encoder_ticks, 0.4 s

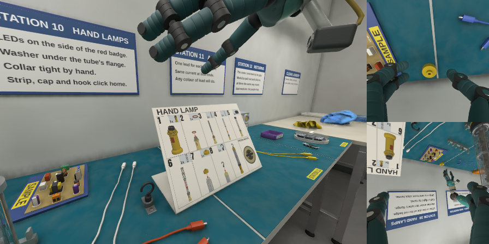R joints 79 72 -49 137 75 -43 -58, 396 -16 335, 40 77 -50, -89 46 0, 126, tips 0 -76 145, 12 74 147, -12 74 147. L joints 103 88 -121 77 -67 55 112, 483 562 119, 14 6 -99, -36 93 0, 63, tips 0 41 145, 12 -40 146, -12 -40 147. Torso joints 476. Base. Camera 201 -1 284, 98 -1 -20, -1 -100 0
2952,2873,1489,3611,2904,1558,1386,126,0,-76,145,12,74,147,-12,74,147,3226,3053,674,2927,1284,2675,3318,63,0,41,145,12,-40,146,-12,-40,147,476,0,0,2048

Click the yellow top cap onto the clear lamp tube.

2952,2873,1489,3612,2904,1559,1387,126,0,-75,146,12,73,147,-12,74,147,3100,2912,731,2666,1407,2689,3173,64,0,41,145,12,-40,146,-12,-40,147,476,0,0,2048
